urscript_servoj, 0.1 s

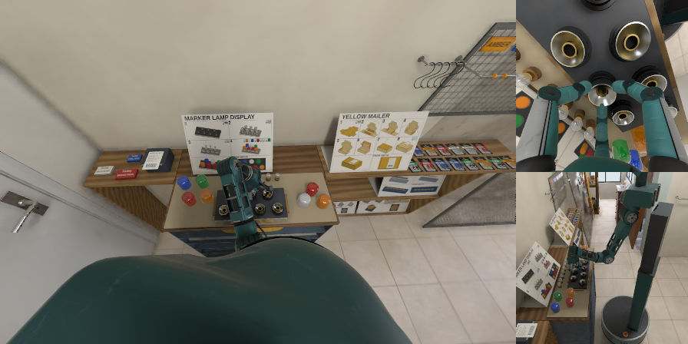R joints -43 18 103 -41 -107 -118, 413 219 67, 0 0 -100, -81 59 0, 37, tips 0 -27 152, 23 13 152, -23 13 152. Torso joints 755. Base. Head 25 55. Camera 95 31 759, 51 25 -82, 43 -90 0
servoj([-0.7554, 0.3088, 1.7950, -0.7189, -1.8677, -2.0544])
rq_move(191)
set_thumb([0.000, -0.027, 0.152])
set_index([0.023, 0.013, 0.152])
set_middle([-0.023, 0.013, 0.152])
set_torso([0.755])
set_base([0.000, 0.000, 0.0000])
set_head([0.4448, 0.9648])

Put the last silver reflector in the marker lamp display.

servoj([-0.7554, 0.3029, 1.7833, -0.7152, -1.8540, -2.0415])
rq_move(217)
set_thumb([0.000, -0.013, 0.146])
set_index([0.007, 0.001, 0.144])
set_middle([-0.008, 0.003, 0.145])
set_base([0.000, 0.000, 0.0002])
set_head([0.4434, 0.9648])
